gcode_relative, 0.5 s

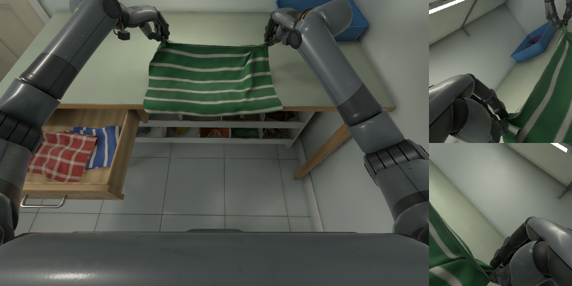R 738 -184 920, 35 14 -92, 85 36 38, 0, tips 15 38 124, 24 54 125, 6 53 126, -13 47 121. L 751 180 917, 27 -25 -93, -69 63 -37, 0, tips 17 -46 121, 25 -60 124, 6 -46 124, -13 -49 121. Base. Head 0 60. Camera 117 0 1311, 50 0 -87, 0 -100 0

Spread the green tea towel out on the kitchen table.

T1 G91 G1 X-42.9 Y-3.6 Z14.3
T2 G91 G1 X-63.5 Y-3.0 Z14.4
